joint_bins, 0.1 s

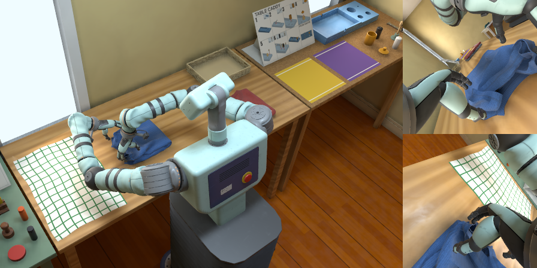R joints 97 6 -75 73 109 -88 21, 421 160 56, 1 -41 -91, 0 91 -41, 59, tips 12 3 105, 18 75 106, 3 75 105. L joints 56 37 -20 66 135 -107 -42, 567 157 52, -4 -33 -94, 12 94 -33, 60, tips 12 -3 105, 18 -76 105, 3 -76 105. Torso joints 190. Base. Camera -669 703 1491, 52 -44 -73, -60 -80 6

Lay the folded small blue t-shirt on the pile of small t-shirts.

124 132 131 134 122 135 126 188 128 128 128 128 128 128 128 128 128 128 130 125 133 122 130 133 190 128 128 128 128 128 128 128 128 128 128 128 128 128
